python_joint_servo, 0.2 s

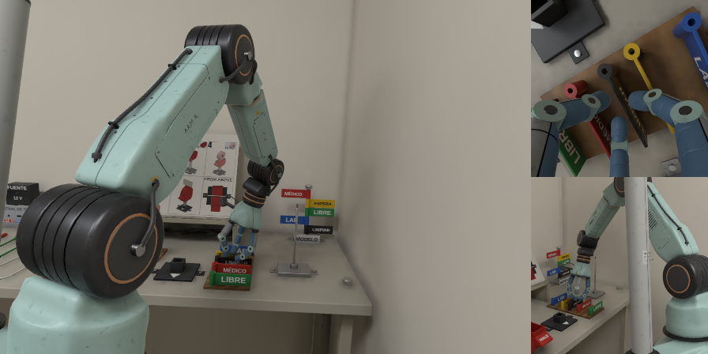R joints -12 30 99 20 50 24, 436 173 53, -18 27 -95, 87 -41 -28, 22, tips 0 -19 147, 17 9 147, -16 9 147. Torso joints 221. Base. Camera -239 -379 407, 82 55 -16, 56 -83 4
arm.servo_j([-0.206, 0.529, 1.724, 0.355, 0.873, 0.423])
arm.gripper.move(0.022)
arm.move_thumb(0.000, -0.019, 0.147)
arm.move_index(0.017, 0.009, 0.147)
arm.move_middle(-0.016, 0.009, 0.147)
torso.move(0.221)
base.move(0.000, 0.000, 0.000)

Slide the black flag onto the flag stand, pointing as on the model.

arm.servo_j([-0.205, 0.552, 1.728, 0.363, 0.845, 0.410])
arm.move_thumb(0.000, -0.020, 0.147)
arm.move_index(0.016, 0.010, 0.146)
arm.move_middle(-0.016, 0.009, 0.146)
